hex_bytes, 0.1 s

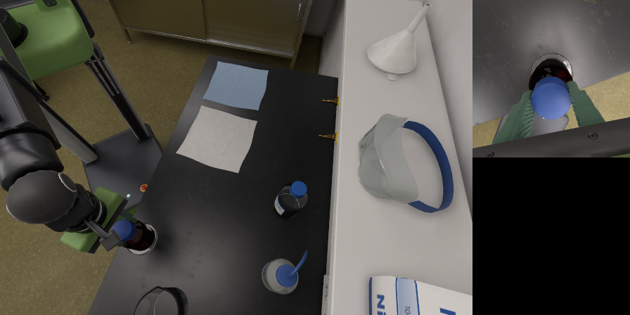R -263 562 101, 0 100 0, -38 0 -93, 45. Camera 696, 1 88 47, 100 -1 0

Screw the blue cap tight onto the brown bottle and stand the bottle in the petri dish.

800800800800800800B80
